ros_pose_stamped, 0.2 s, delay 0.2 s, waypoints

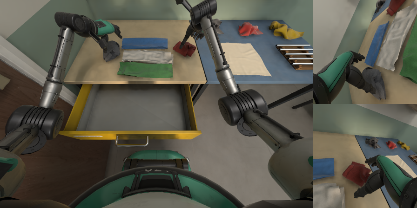R 722 -165 869, 24 20 -95, 77 -64 6, 96, tips 15 -12 123, 21 104 125, 4 106 125, -13 107 122, -28 103 103. L 701 230 868, 38 14 -91, -77 60 -23, 96, tips 15 12 123, 21 -104 125, 4 -106 126, -13 -107 122, -27 -101 104. Base. Head 0 50. Camera 163 0 1201, 47 0 -88, 0 -100 0
right_pose: {position: {x: 0.7221, y: -0.1652, z: 0.8688}, orientation: {x: -0.892, y: -0.422, z: -0.155, w: 0.042}}
right_gripper: {position: 0.0960}
right_thumb: {thumb_x: 0.0149, thumb_y: -0.0124, thumb_z: 0.1226}
right_index: {index_x: 0.0209, index_y: 0.1040, index_z: 0.1248}
right_middle: {middle_x: 0.0043, middle_y: 0.1064, middle_z: 0.1251}
right_ring: {ring_x: -0.0128, ring_y: 0.1070, ring_z: 0.1220}
right_little: {little_x: -0.0281, little_y: 0.1034, little_z: 0.1028}
left_pose: {position: {x: 0.7013, y: 0.2301, z: 0.8679}, orientation: {x: -0.448, y: 0.869, z: -0.028, w: 0.207}}
left_gripper: {position: 0.0960}
left_thumb: {thumb_x: 0.0149, thumb_y: 0.0122, thumb_z: 0.1229}
left_index: {index_x: 0.0215, index_y: -0.1040, index_z: 0.1248}
left_middle: {middle_x: 0.0040, middle_y: -0.1061, middle_z: 0.1257}
left_ring: {ring_x: -0.0128, ring_y: -0.1070, ring_z: 0.1218}
left_little: {little_x: -0.0268, little_y: -0.1009, little_z: 0.1040}
base: {forward: 0.0000, left: 0.0000, turn_left: 0.000}
head: {pan: 0.001, tilt: 0.872}

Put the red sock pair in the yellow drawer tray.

right_pose: {position: {x: 0.7501, y: -0.1592, z: 0.8528}, orientation: {x: -0.901, y: -0.410, z: -0.136, w: 0.026}}
right_thumb: {thumb_x: 0.0148, thumb_y: -0.0115, thumb_z: 0.1226}
right_index: {index_x: 0.0209, index_y: 0.1056, index_z: 0.1238}
right_middle: {middle_x: 0.0045, middle_y: 0.1062, middle_z: 0.1250}
right_ring: {ring_x: -0.0127, ring_y: 0.1070, ring_z: 0.1220}
right_little: {little_x: -0.0285, little_y: 0.1047, little_z: 0.1020}
left_pose: {position: {x: 0.7133, y: 0.2461, z: 0.8579}, orientation: {x: -0.350, y: 0.914, z: 0.014, w: 0.204}}
left_gripper: {position: 0.0959}
left_thumb: {thumb_x: 0.0149, thumb_y: 0.0125, thumb_z: 0.1234}
left_index: {index_x: 0.0215, index_y: -0.1058, index_z: 0.1246}
left_middle: {middle_x: 0.0040, middle_y: -0.1063, middle_z: 0.1257}
left_little: {little_x: -0.0276, little_y: -0.1042, little_z: 0.1020}
base: {forward: 0.0004, left: 0.0000, turn_left: 0.000}
